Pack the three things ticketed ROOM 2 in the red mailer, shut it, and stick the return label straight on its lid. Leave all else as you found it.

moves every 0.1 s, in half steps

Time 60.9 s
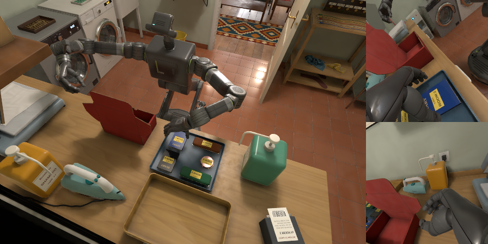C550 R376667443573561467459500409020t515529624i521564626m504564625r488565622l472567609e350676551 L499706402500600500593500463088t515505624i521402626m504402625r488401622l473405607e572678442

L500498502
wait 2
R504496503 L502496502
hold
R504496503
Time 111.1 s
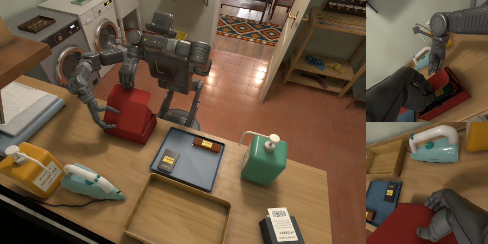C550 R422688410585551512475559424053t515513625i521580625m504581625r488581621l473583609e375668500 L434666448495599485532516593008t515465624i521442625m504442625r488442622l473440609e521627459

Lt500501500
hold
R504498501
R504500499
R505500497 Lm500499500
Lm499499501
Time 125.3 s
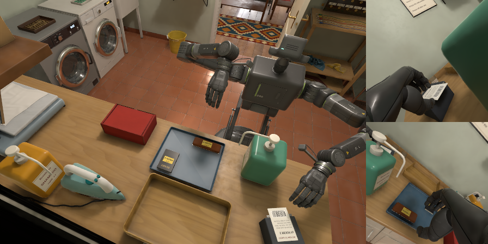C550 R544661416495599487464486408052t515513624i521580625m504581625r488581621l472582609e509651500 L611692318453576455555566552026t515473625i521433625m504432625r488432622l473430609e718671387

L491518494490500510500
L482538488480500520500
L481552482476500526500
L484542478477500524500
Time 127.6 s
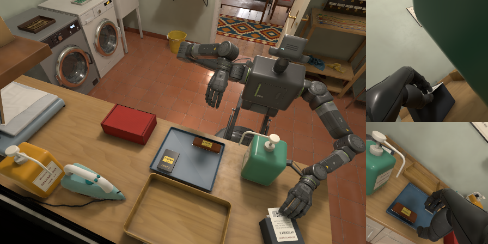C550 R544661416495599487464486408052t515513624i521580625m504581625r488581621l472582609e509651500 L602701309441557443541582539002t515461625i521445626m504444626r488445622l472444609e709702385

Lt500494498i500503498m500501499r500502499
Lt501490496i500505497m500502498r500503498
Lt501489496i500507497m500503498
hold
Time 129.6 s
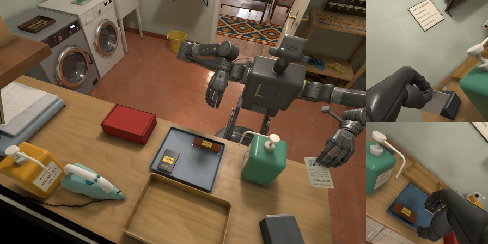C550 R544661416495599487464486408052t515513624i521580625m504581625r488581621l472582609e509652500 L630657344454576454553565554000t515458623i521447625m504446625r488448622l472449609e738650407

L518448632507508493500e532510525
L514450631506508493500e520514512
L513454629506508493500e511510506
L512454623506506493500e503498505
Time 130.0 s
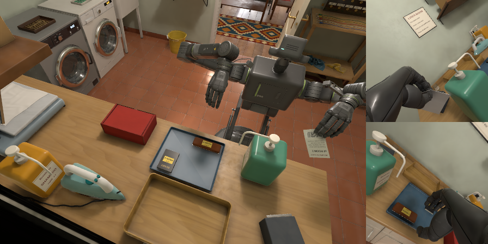C550 R544661416495599487464486408052t515513624i521580625m504581625r488581621l472582609e509652500 L634648370456580459559560554000t515458623i521447625m504446625r488448622l472449609e743652411

L512458613506506493500e497490504
L508464589505506495500e495486505
L506474562e494490501
L502486531
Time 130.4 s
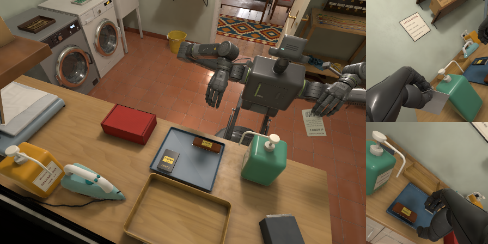C550 R544661416495599487464486408052t515513624i521580625m504581625r488581621l472582609e509652500 L636642388458583463563556554000t515458623i521447625m504446625r488448622l472449609e743650412

hold
L500498502t502492497i499507497r500502499
hold
hold
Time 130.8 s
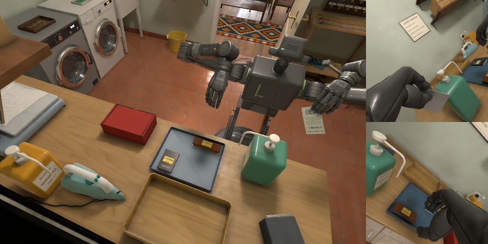C550 R544661416495599487464486408052t515513624i521580625m504581625r488581621l472582609e509652500 L636641390457583463563556554000t515458623i521447625m504446624r488448621l472449609e742650412

hold
hold
B500496500
B500489501
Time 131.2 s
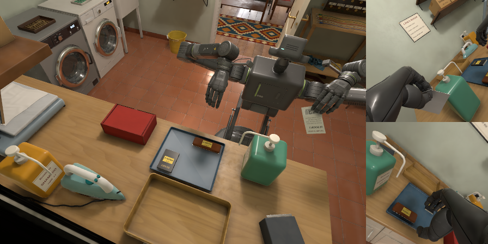C550 R544661416495599487464486408052t515513624i521580625m504581625r488581621l472582609e509652500 L636641390457583463563556554000t515458623i520447625m504447624r488449621l472449609e742650412

B500481501
B500474501
B500466501
B500458502
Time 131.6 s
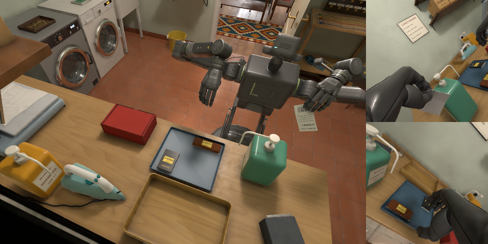C550 R535661420495599487465486408052t515513624i521580625m504581625r488581621l472582609e499652504 L627641393457583463563556554000t515458623i520447625m504447624r488449621l472449609e733650416

B500451503
B500446503
B500441503
B500437503
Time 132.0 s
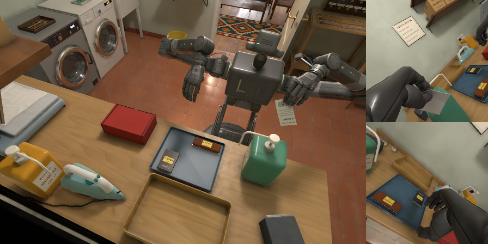C550 R518661426495599487465486407052t515513624i521580625m504581625r488581621l472582609e479652510 L610641400458583463562556554000t515458623i520447625m504447624r488449621l472449609e714650424

B500434503
Lt502493498m500501500 B500430503
B501428503
B501427503
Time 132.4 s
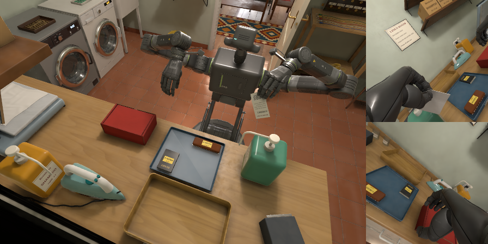C550 R490661436495599487466486407052t515513624i521580625m504581625r488581621l472582609e453652519 L582641411458583463562556555000t515458624i520447625m504447625r488449621l472449609e688650435

B500428504
B500427504
B500429504
B500432503
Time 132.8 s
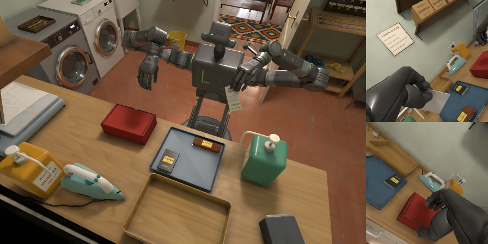C550 R462661445496599487467486407052t515513624i521580625m504581625r488581621l472582609e425652528 L555641421458583462561556556000t515458624i520447625m504447625r488449621l472449609e661650446

B500436503
B500438503
B500443503
B500449502
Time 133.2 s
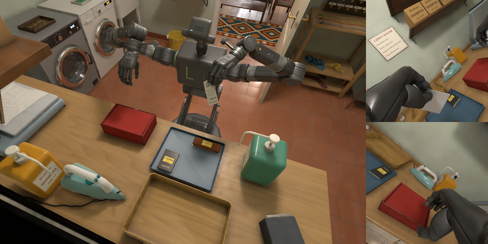C550 R439661453496599487468486406052t515513624i521580625m504581625r488581621l472582609e401652535 L532641430459583462561556556000t515458624i520447625m504447625r488449621l472449609e638650456

B500456502
B500463502
B500470502
B500478501
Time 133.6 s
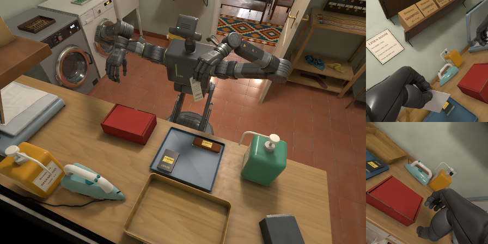C550 R424661457496599487469486406052t515513624i521580625m504581625r488581621l472582609e386651539 L517641435459583461560556557000t515458624i520447625m504447625r488449621l472449609e624650462

B500486500
hold
hold
hold
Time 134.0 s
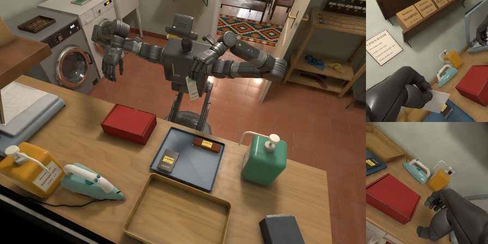C550 R421661459496599487469486406052t515513624i521580625m504581625r488581621l472582609e383651540 L514641436459583461560556557000t515458624i520447625m504447625r488449621l472449609e620650463

hold
hold
hold
hold
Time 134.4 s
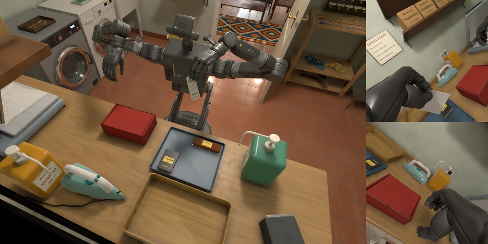C550 R421661458496599487469486406052t515513624i521580625m504581625r488581621l472582609e383652541 L514641436459583461560556557000t515458624i520447625m504447625r488449621l472449609e620650463

hold
hold
R496502489500496498500 L478508498497504504500
R488506477503490496500 L453518492496508507500
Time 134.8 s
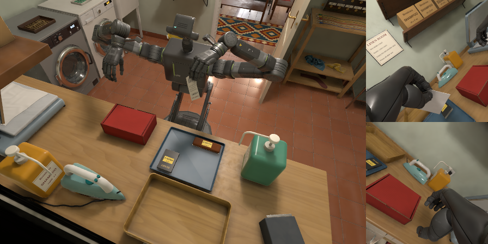C550 R421661458496599487469486406052t515513624i521580625m504581625r488581621l472582609e383652540 L513642436458582461560557556000t515458624i520447625m504447625r488449621l472449609e620650462

R479512463503484495500 L425530487494512511500
R477516454504480493500 L408536481491512513500
R474518448504478491500 L396542481491514514500e444494452
R471518441506474491500 L389544482491516516500
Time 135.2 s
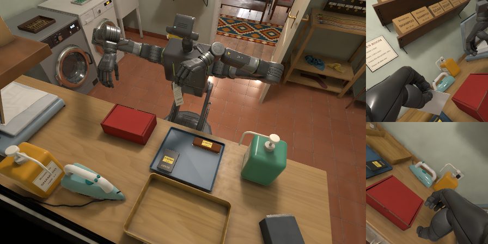C550 R417665449503599490481491402052t515513624i521580625m504581625r488581621l472582609e382655537 L495649432449577461560564548000t515458624i520447625m504447625r488449621l472449609e611649454

R468520438506474491500 L389544482488518518500
R470520437506474489500 L392544480488518518500
R470520435504472489500e507508456 L390544480488516518500
R472520435504472491500 L392542480490516518500
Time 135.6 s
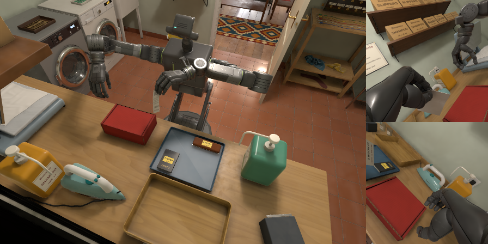C550 R411669436512599496500496400052t515513624i521580625m504581625r488581621l472582609e382658529 L472658428436567463557574536000t515458624i520447625m504447625r488449621l472449609e594654441

R473518441504474491500 L391542482490516518500
R476516448504478491500 L396540481489516516500e408572453
R479514455504480493500 L404538482489514516500e413572464
R485510462503484495500 L415532485491512514500
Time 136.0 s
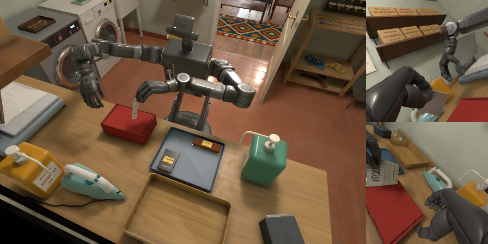C550 R406673426518598501514499401052t515513624i521580625m504581625r488581621l472582609e385659518 L452665425426559466553581526000t515458624i520447625m504447625r488449621l472449609e576668431

R489508471503488496500 L437526489494510511500
R494506480500492498500 L460516494494506507500
R498502491500494500500 L482504498
L496498501
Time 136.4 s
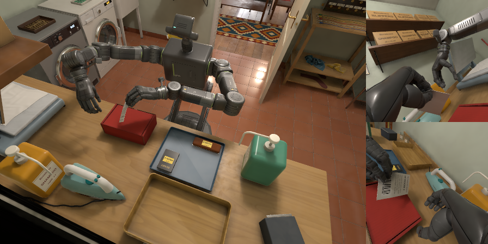C550 R403675420520598505523500403052t515513624i521580625m504581625r488581621l472582609e388660512 L439670423421552469549585519000t515458624i520447625m504447625r488449621l472449609e567677429

L504496501500500502500
hold
hold
hold
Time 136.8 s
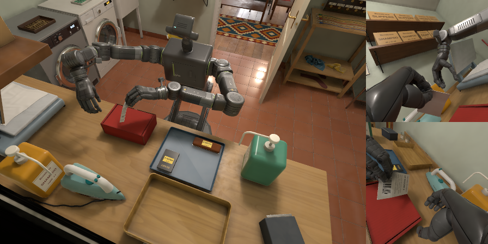C550 R403675420520598505523500403052t515513624i521580625m504581625r488581621l472582609e388660512 L439670423420552469548586519000t515458624i520447625m504447625r488449621l472449609e567677429

L502498500
R504494503 L504498501
hold
hold
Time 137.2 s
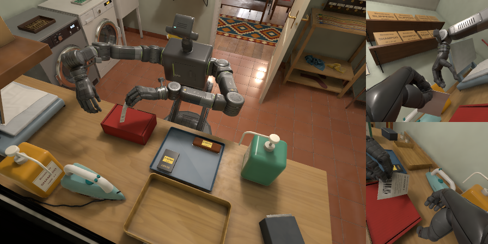C550 R403675421520598505523500403052t515513624i521580625m504581625r488581621l472582609e388660512 L440670423420552469548586519000t515458624i520447625m504447625r488449621l472449609e567677429

R504496501 L504496501
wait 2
R510502500 L502500498508492512500
R517508497 L501504496517482526500
R521514496 L499510496527474540500e459612500
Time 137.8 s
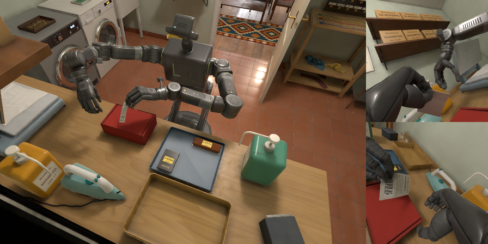C550 R404676420520598505523500403052t515513624i521580625m504581625r488581621l472582609e388660512 L439670422418547467540588526000t515458624i520447625m504447625r488449621l472449609e565684429

R522514494 L499508494531470547500e445616509
R526516495 L502506492533468550500e432614521
R530516494 L501508494534466552500e424608532
R532520492 L500510498533466550500e419594539
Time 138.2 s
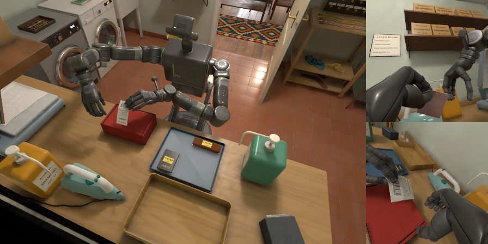C550 R409679419520598505523500403052t515513624i521580625m504581625r488581621l472582609e388661511 L439671420414528457503586551000t515458624i520447625m504447625r488449621l472449609e553706432

R535524491 L499518504531468547500e419582545
R533524490 L503532513522478533500e447566540
R533520490 L509548524511488518500e477554532
R530518492 L514558531503494507500e502546523
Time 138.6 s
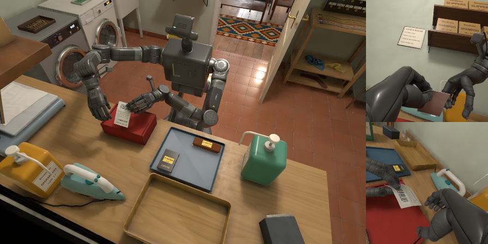C550 R414684416520598505523500403052t515513624i521580625m504581625r488581621l472582609e388663510 L439678421416515447474574562000t515458624i520447625m504447625r488449621l472449609e542720440

R528514493 L514558533
R521512496 L510550531500500500500
R517510497 L509544526
R515508497 L509540524
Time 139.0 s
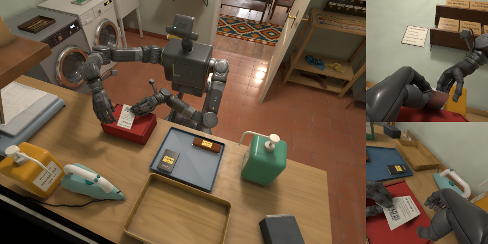C550 R419687415520598505523500403052t515513624i521580625m504581625r488581621l472582609e388664509 L441688427417515447473574562000t515458624i520447625m504447625r488449621l472449609e544728444

R513504497 L510536520e511518508
L507522514
R506500501 L503506505
hold
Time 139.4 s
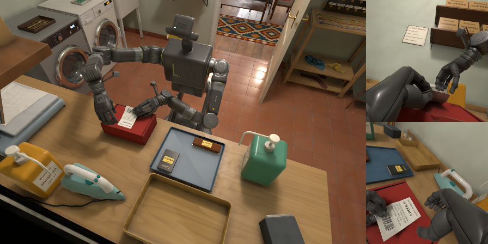C550 R420688414520598505523500403052t515513624i521580625m504581625r488581621l472582609e388664508 L442694430417515447473574562000t515458624i520447625m504447625r488449621l472449609e546731445

R502498502
hold
R515500505501500506500
R541508510503496517500e511482494
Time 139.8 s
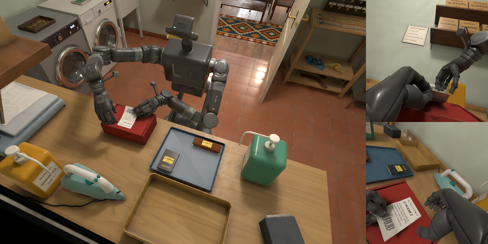C550 R420689415520598505523500403052t515513624i521580625m504581625r488581621l472582609e388664508 L442694430417515447473574562000t515458624i520447625m504447625r488449621l472449609e545731445

R562514515505492527500e517472487
R568518516506490532500e522470482
R556522513507492528500
R535526509
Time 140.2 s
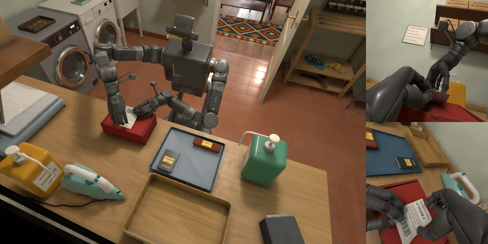C550 R432693418499600509528509404052t515513624i521580625m504581625r488581621l472582609e392658505 L442694430417515447473574562000t515458624i520447625m504447625r488449621l472449609e546731445

R515526505501500504500
R505530503
R504524503
hold
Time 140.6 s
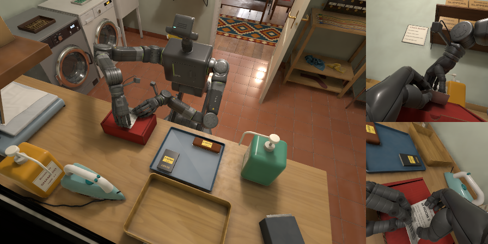C550 R434697418498600509528509404053t515512624i521580625m504579625r488581621l472582609e392660505 L442694430417515447474574562000t514459624i520447625m504447625r488449621l472449609e545731445

hold
Rt500502500m500502501 L502498500500500500500
Rt500503500
hold
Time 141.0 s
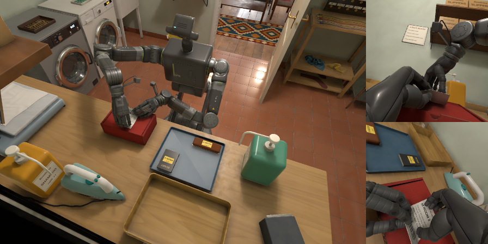C550 R434697418498600508528509404053t515511624i521579625m504579625r488581621l472582609e392660505 L442694430417516447474574562000t514459624i520447625m504447625r488449621l472449609e546731445

Rm500503501 Lm500501499r500499500l498500500
Rt501504500i500502501 L502498500
hold
Rt501505500m500503502
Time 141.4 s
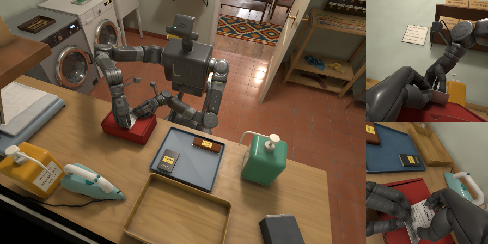C550 R434697418498600508528509404053t514512624i521579626m504580625r488581621l472582609e392660505 L442694430417516447474574562000t514459624i520447625m504447624r488448621l472449609e546731445

hold
hold
Rt501503500i500503500m500503501
hold
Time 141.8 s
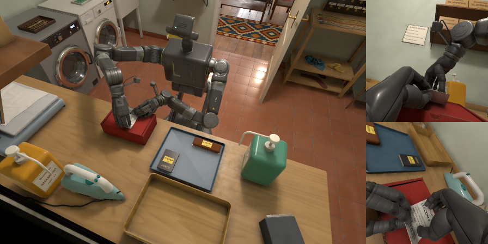C550 R434697418498600508528508404050t515514624i521579626m504579625r488581621l472582609e392660505 L442694430417516447474574562000t514459624i520447625m504447624r488448621l472449609e546731445

Rt501502500m500504501
L502498500
Rt501501500i501504500 Lt502495499i500504499l499501500
Lt500499500i500501500m500501500l499500500
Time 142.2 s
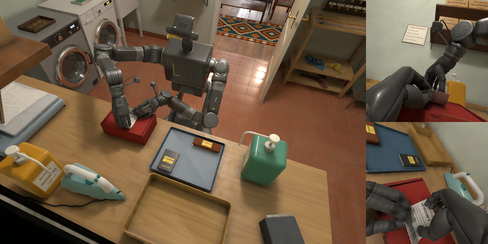C550 R434697418498600508528508404050t515515624i521579626m504580625r488581621l472582609e392660505 L442694430417516447474574562000t514458624i520447625m504447624r488448621l472449609e546731445

Rm499505501 Lt500501500i500499500m500499500r500499500l500499500
R502514502t501500500 Lt500502500i500498500m500498500r500498500l499498500
Lt500503500i500498500m500497500r500497500l500498500
Rt500499500 Lt501503500i500497500m500496500r500496500l500496500
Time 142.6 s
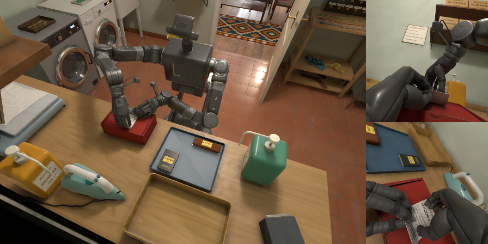C550 R434697418498600508528508404050t516515624i521580625m504580625r488581621l472582609e391660505 L442694430417516447474574562000t514460624i520444626m504445624r488446621l472447609e546731445

Ri500504500 Lt501508500i500494499m500494500r500493500l500493500
Rt499498500 Lt502509501i500495500m500495501r500493501l500491500
Lt502510501l500493500
Ri500505500m500505502 Lt502509501l500495500
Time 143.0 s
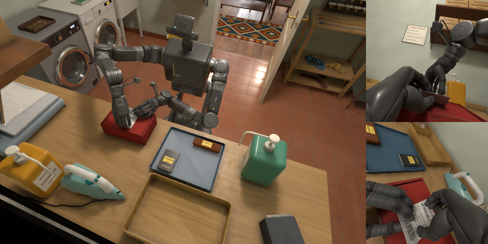C550 R434697418498600508528508404052t515513624i521580625m503580625r488581621l472582609e391660505 L442694430417516447474574562015t515469624i520439626m504440625r488439622l472437609e546731445

Lt500501500m500499500l500498500
Lt500498500
hold
Rm501505502 Lt500498500
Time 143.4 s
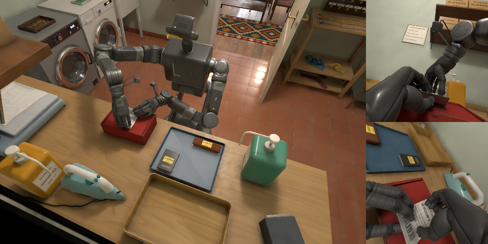C550 R434697418498600508528508404053t515513624i521581625m504580625r488581621l472582609e391660505 L442694430417516447474574562015t515469624i520439626m504439625r488438622l472436609e546731445

hold
Ri500503501 L504498503
R502514502i500502501 L511492517
L518486532
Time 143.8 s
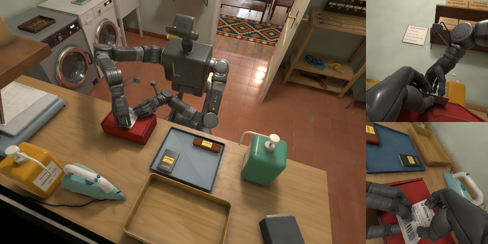C550 R434697418498600508528508404053t515513624i521581626m504580625r488581621l472582609e391660505 L443694432417516447474574562014t515468624i520439626m504439625r488438622l472436609e546731445

L522486533497504495500
L522490521495508487500
Ri500501500 L522492500489516473500e550462465
L521494488485522462500e567438452
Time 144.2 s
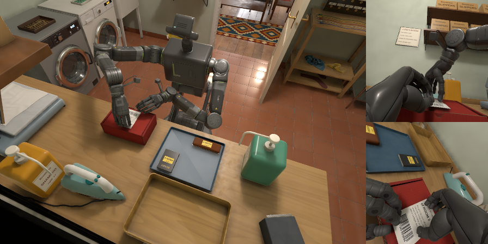C550 R433697418498600507528508404053t515513624i521581626m504580625r488581621l472582609e391660505 L447692435416523452488579560014t515468624i520439626m504439625r488438622l472436609e551729443

L522494480484524456500e578422448
Ri500501500 L522496480485526454500e579414455
L520494480483526454500
L521496478483526452500
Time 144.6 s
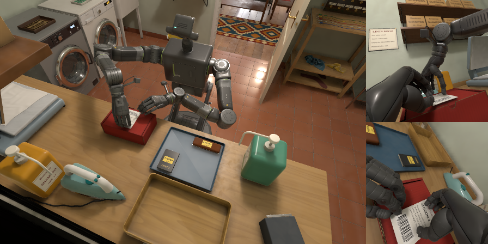C550 R434697418498600507527508404052t515513624i521581625m504580625r488581621l472582609e391660505 L451693431419545462524584549014t515468624i520439626m504439625r488438622l472436609e566713433

Ri500501500 L522498472483526452500
L523500466485526454500e568384487
Rm500506501 L522502462486524458500
L517502465489520465500
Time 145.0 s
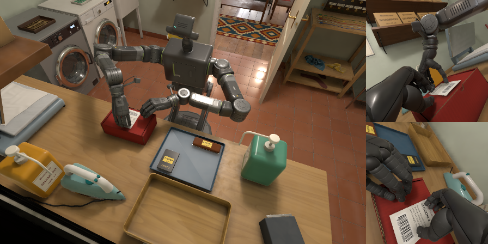C550 R434697418498600508527508404052t515513624i521581625m504580625r488581621l472582609e391660505 L455694425429563468553577535014t515468624i520439626m504439625r488438622l472436609e579691430

R502516509 L513514476493514476500
R501516515i499500500 L507522487
R505516524506498501500m501506502 L503520495499502496500
R509516528m501504502 L502508498
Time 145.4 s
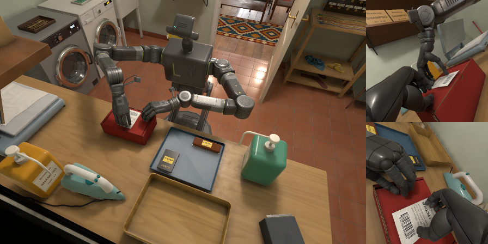C550 R434697420497600507528507404056t515513624i520582625m503585625r488581621l472582609e390660507 L457697422434569470563572528010t517464623i520439626m504439625r488438622l472436609e582685431

R512516533i501497501m502501502 Lt498504501
R510518533i501498500m502498502 L500504500t498506502
R510518531i501499500m502495501 Lt497507502
R512518531m502493501 Lt497508502
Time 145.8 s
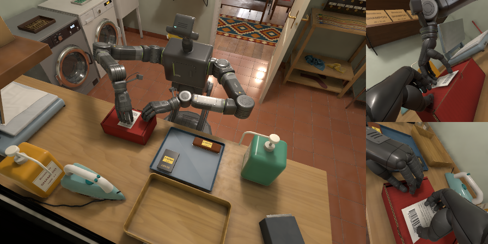C550 R436697425497600506528507404056t515513624i521580625m504588626r488581621l472582609e389660510 L457697422434569470563572528010t517463623i520439626m504439625r488438622l472436609e582685431

R510518533m502492501 Lt496509502
R509518535i500499500m501492501 Lt496510502
R509518535i500498500m501492501
R511518535i500498500m501491501 Lt496511502
